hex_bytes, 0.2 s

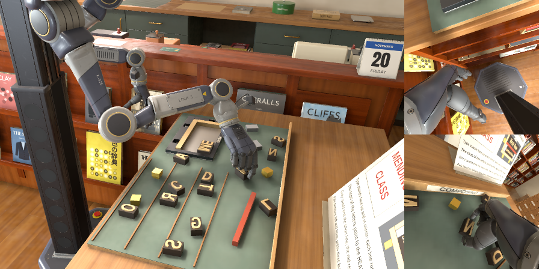R 138 608 835, 2 100 -3, 55 -4 -83, 31, tips 15 15 124, 15 78 126, 7 44 74, -10 40 66, -21 39 60. L -249 655 1224, -53 82 -19, -84 -54 2, 96, tips 15 12 123, 21 -106 124, 4 -106 125, -13 -107 122, -28 -104 102. Base. Camera 645, 1 51 86, 100 -3 0

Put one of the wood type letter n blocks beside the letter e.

8097FF808800800800BFA800800800800800800800800800800800800800800800800800800800800800000800800800800800800800800800800800800800800800800800800
